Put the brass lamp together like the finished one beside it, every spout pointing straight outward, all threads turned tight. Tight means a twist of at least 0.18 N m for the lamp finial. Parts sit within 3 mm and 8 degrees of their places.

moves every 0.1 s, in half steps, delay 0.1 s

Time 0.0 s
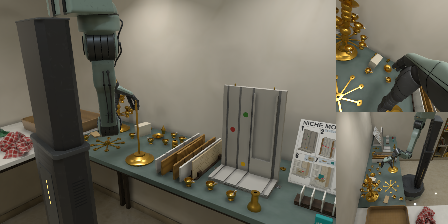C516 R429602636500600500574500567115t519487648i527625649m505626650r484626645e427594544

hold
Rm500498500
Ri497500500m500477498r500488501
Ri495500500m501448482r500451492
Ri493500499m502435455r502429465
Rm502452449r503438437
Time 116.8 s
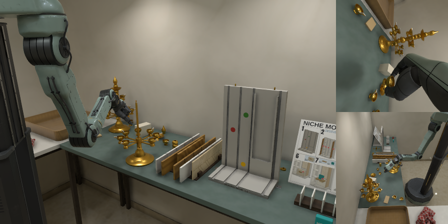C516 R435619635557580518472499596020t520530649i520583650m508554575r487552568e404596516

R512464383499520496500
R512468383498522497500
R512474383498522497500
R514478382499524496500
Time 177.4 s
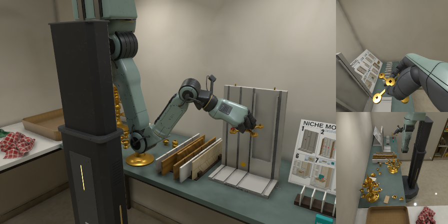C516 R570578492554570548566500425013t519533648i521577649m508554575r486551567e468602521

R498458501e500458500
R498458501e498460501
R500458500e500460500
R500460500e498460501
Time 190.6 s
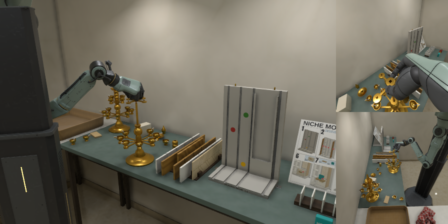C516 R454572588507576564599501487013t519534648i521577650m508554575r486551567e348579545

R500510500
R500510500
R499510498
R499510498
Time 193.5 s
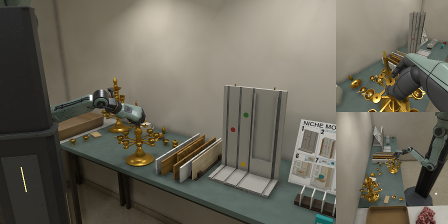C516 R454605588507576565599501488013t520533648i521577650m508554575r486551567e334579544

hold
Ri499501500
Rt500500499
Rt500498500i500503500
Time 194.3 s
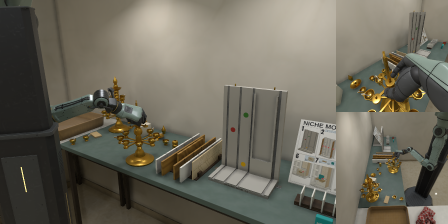C516 R454605588507576565599501487024t520526648i520585650m508552581r487550572e335579544

R499498498t500499500i500501500m500500503r500499506
R499488488m500500503r500498505
R497478477m500500503r500499503
R494468464
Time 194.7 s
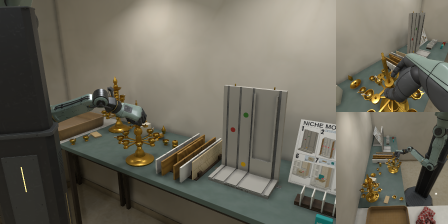C516 R454603587507576565599501487025t519525648i520587650m508552587r487549579e335579544

R491462459t500498500i500502500m500501502
R483462462496496501500t500495500i500505500
R469466471490490500500i500505500
R448474485483478501500
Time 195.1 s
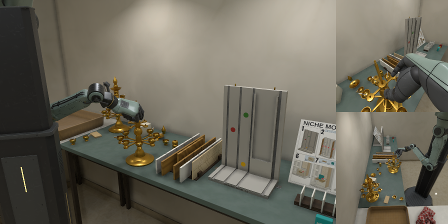C516 R450595578506577563599501489030t519522648i520590650m508552589r487548580e334579545

R424484501476466501500
R418496519473456498500
R421508532472450497500
R428518541473446495500
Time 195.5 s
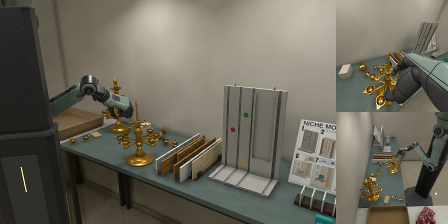C516 R434593579493588548599500516033t519520648i520592650m508553590r487548580e330578546

R436526548477446493500
R442532553483446491500
R445536556485444491500
R450540560488442491500
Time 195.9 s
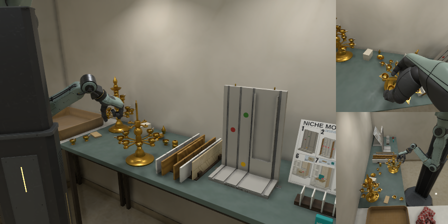C516 R420599589483595527585500553033t519520648i520592650m508553590r487548580e327578543

R455544563491442492500
R458544566493444491500
R456546567495444491500
R458546569497444492500
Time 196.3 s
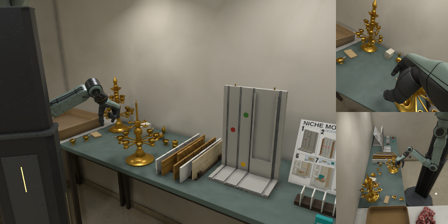C516 R410609602482598511554501584033t519520648i520592650m508553590r487548580e329578541

R458546569498442491500
R457546572501442492500
R457546572501444492500
R454546571501442494500
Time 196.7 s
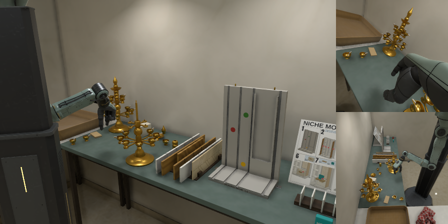C516 R401619617486599501514501599033t519520648i520592650m508553590r487548580e337579541

R453544573501442494500
R451542574503442495500
R447542575505442496500
R444540575505444496500
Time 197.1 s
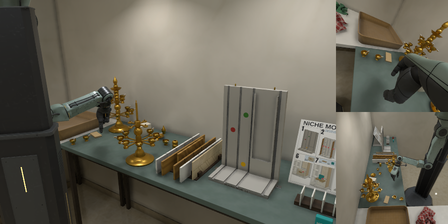C516 R391629632491600496470501595033t519520648i520592650m508553590r487548580e346579547

R442538571505444496500
R437536572505442496500
R433532573505442496500
R427528573506442498500
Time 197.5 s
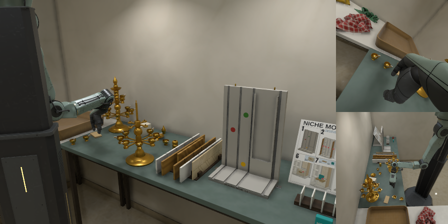C516 R378637648496600495433501574033t519520648i520592650m508553590r487548580e354578559

R424526568507444499500
R426522561507450499500
R431516552506456498500
R446510538504468499500
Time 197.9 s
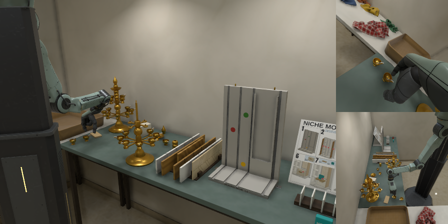C516 R363642662500600498409500542033t519520648i520592650m508553590r487548580e358573576

R463506524503480500500
R480502510503490500500
R492500503
hold
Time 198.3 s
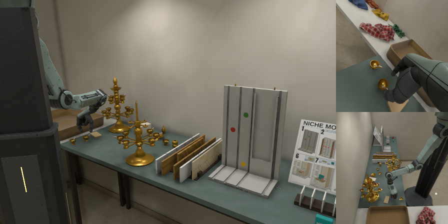C516 R356643667501600500404501529033t519520648i520592650m508553590r487548580e358571583

R500500500
R500502500
R500512497
R499522496
R497532492
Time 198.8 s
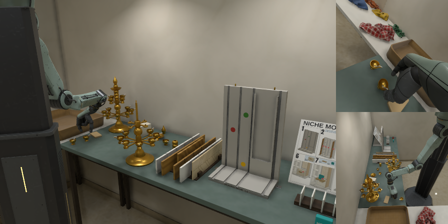C516 R356645666500600500404500529033t519520648i520592650m508553590r487548580e358571583

R498536491t500501500i500498500
R498532491t500505500i500497500
R498524494t500502500i500499500
R499516496t500505500i500497500
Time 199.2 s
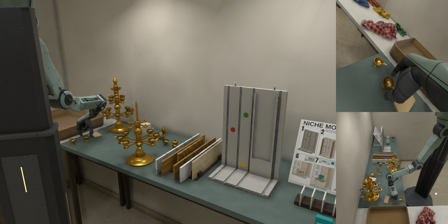C516 R356652665500600500404500529031t519521648i520591650m508553590r487548580e358571583

Rt500506500i500494500
R500502500t500510500i500490500
Rt500510500i501489500
Rt500510500i501488500
